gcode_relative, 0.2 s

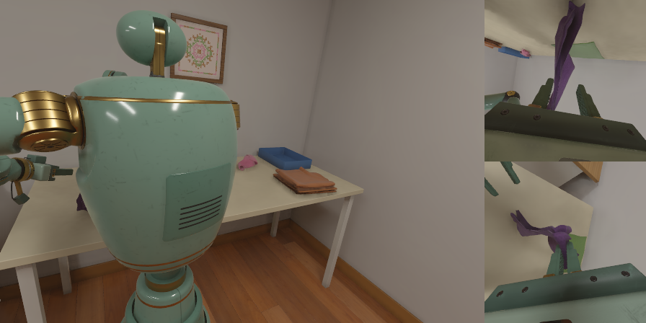R 458 36 343, 59 16 -79, 77 18 61, 8. L 397 171 206, 51 -79 -34, 84 54 1, 45. Base. Camera -566 321 564, 64 -70 -31, -71 -70 11

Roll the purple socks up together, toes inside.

T1 G91 G1 X-6.6 Y4.9 Z22.0 A0.7 B-2.8 C1.8 S4.5
